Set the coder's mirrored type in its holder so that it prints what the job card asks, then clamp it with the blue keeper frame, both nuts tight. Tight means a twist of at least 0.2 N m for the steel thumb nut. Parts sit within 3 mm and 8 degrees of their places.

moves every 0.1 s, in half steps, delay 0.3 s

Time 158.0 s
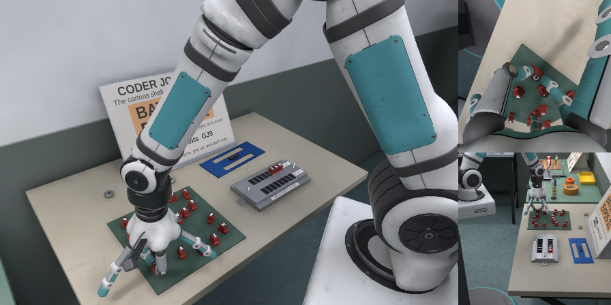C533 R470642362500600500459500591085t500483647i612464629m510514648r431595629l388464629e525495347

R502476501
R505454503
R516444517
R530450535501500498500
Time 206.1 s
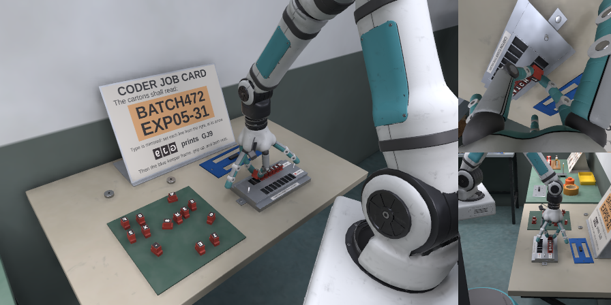C533 R529634440517599501458506591084t500484647i612464629m508514649r431595629l388464629e548496379

hold
hold
hold
hold
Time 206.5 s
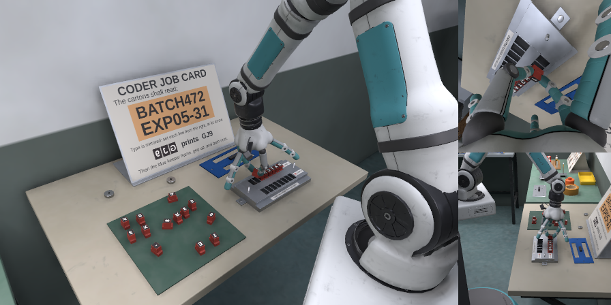C533 R529633439521598502458507591084t500484647i612464629m508514649r431595629l388464629e548496379

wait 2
R501494498
R501472498
R496452496502502501500
R464460482504518502500
R429482467507534504500
R400500458508544506500
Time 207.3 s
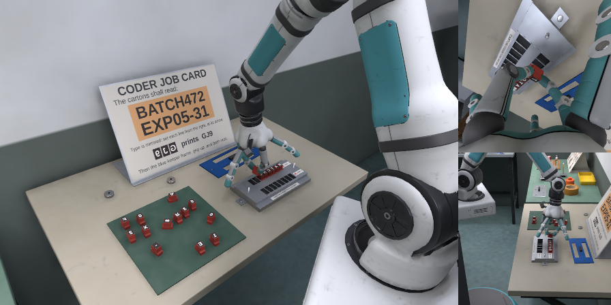C533 R528628439521598502459507591084t500484647i612464629m508514649r431595629l388464629e549494375

R389508450508550506500
R385512448508552506500
R383512447509552509500
R389512450506550510500
